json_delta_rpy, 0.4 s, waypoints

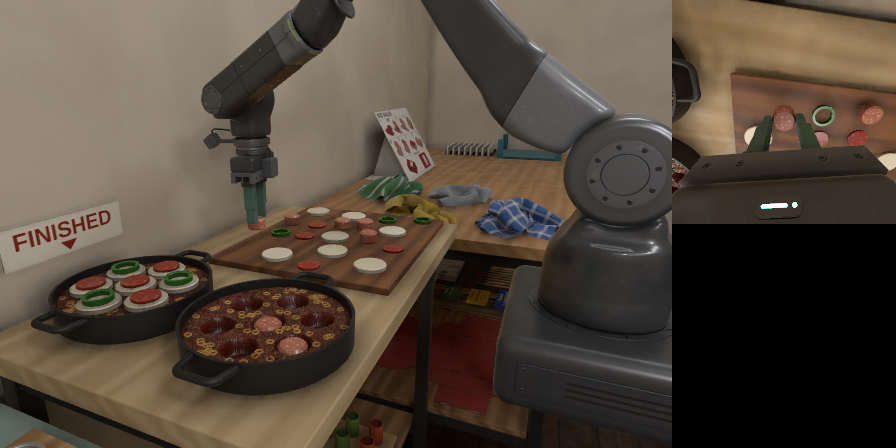R 658 -110 79, 0 0 -100, 22 -98 0, 34. Base. Camera 140 616 320, 41 -87 -29, -91 -42 -1

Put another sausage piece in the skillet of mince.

{"arm": {"position": {"x": -117.6, "y": 112.1, "z": 11.6}, "rotation": {"roll": 0.0, "pitch": 0.1, "yaw": -0.1}}, "base": {"forward": -0.1, "left": 0.1, "turn_left": 0.0}}
